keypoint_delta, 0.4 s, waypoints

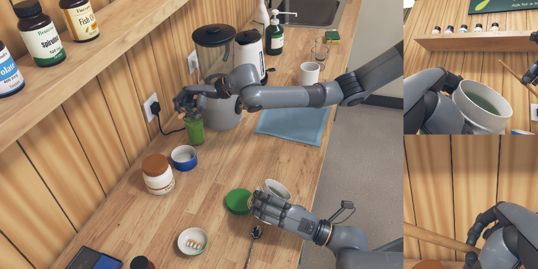R -127 586 778, -60 71 -37, -74 -30 60, 0, tips 17 34 107, 25 54 109, 6 45 63, -14 42 56. L 98 716 539, -63 26 73, 63 72 29, 86, tips 17 11 122, 28 -92 126, 6 -93 126, -17 -91 121. Camera 1721, -7 65 76, 99 11 0

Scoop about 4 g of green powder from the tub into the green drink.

R511501515450452505454450520t505516493i499484488m500500500r500500500 L500500500491489496510510505t501457503i498523499m500526495r501505500
